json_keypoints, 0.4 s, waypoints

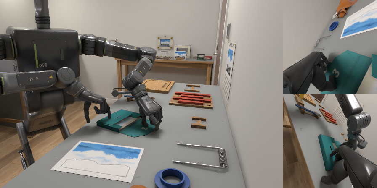R 377 79 830, 9 7 -99, 38 92 10, 49, tips 15 3 124, 15 91 125, 6 44 75, -10 40 66, -21 39 59. L 557 216 800, 13 11 -99, -99 13 -12, 25, tips 16 -20 106, 16 -78 108, 6 -44 75, -10 -40 66, -21 -39 60. Base. Camera 1109 -300 1177, -73 62 -29, 64 77 0
{"right": {"points": [366.3, 70.0, 949.3, 363.9, 46.6, 826.6, 390.2, 110.6, 833.6], "thumb": [14.7, 2.6, 124.2], "index": [15.1, 90.7, 125.5], "middle": [6.2, 43.5, 74.7], "ring": [-9.8, 40.2, 65.8], "little": [-21.0, 39.4, 59.3]}, "left": {"points": [541.4, 202.9, 918.7, 534.7, 219.3, 797.9, 579.3, 213.5, 803.1], "thumb": [15.9, -20.5, 105.8], "index": [15.8, -77.8, 108.4], "middle": [6.3, -43.5, 74.6], "ring": [-10.3, -40.3, 66.0], "little": [-21.1, -39.0, 59.7]}, "base": [0.0, 0.0, 0.000]}

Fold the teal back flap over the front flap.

{"right": {"points": [368.4, 71.6, 937.1, 364.5, 45.3, 815.6, 389.8, 105.6, 819.4], "thumb": [15.2, 3.0, 124.1], "index": [16.4, 83.7, 126.4], "middle": [6.2, 43.6, 75.0], "ring": [-9.8, 39.5, 65.7], "little": [-20.7, 39.4, 59.3]}, "left": {"points": [535.7, 199.7, 917.6, 528.3, 215.7, 797.3, 566.9, 210.8, 800.6], "thumb": [16.1, -23.5, 105.9], "index": [16.8, -71.6, 106.2], "middle": [6.3, -43.6, 69.3], "ring": [-10.3, -40.2, 60.8], "little": [-20.4, -40.1, 54.5]}, "base": [0.0, -0.1, 0.000]}
